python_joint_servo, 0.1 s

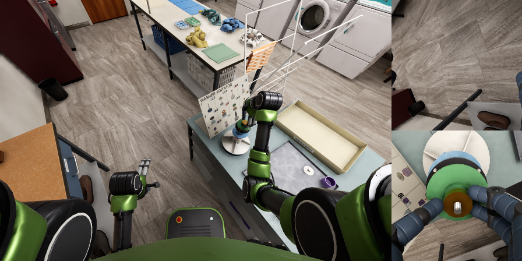R joints 10 14 114 12 -90 165, 566 -282 269, -1 0 -100, -99 -16 1, 26, tips 0 -23 144, 12 20 146, -12 22 147. L joints 2 -36 144 0 -108 -2, 316 225 193, 64 -1 -77, -77 1 -64, 126, tips 0 75 145, 12 -74 147, -12 -74 147. Torso joints 702. Base. Camera 102 -2 915, 54 -2 -84, -3 -100 0
right.servo_j([0.169, 0.253, 1.987, 0.204, -1.575, 2.885])
right.gripper.move(0.026)
right.move_thumb(0.000, -0.023, 0.144)
right.move_index(0.012, 0.020, 0.146)
right.move_middle(-0.012, 0.022, 0.147)
left.servo_j([0.031, -0.630, 2.517, -0.002, -1.891, -0.042])
left.gripper.move(0.126)
left.move_thumb(0.000, 0.075, 0.145)
left.move_index(0.012, -0.074, 0.147)
left.move_middle(-0.012, -0.074, 0.147)
torso.move(0.702)
base.move(0.000, 0.000, 0.000)

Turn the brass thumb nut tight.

right.servo_j([0.191, 0.264, 1.972, 0.311, -1.608, 2.749])
right.move_thumb(0.000, -0.022, 0.144)
right.move_middle(-0.012, 0.021, 0.146)
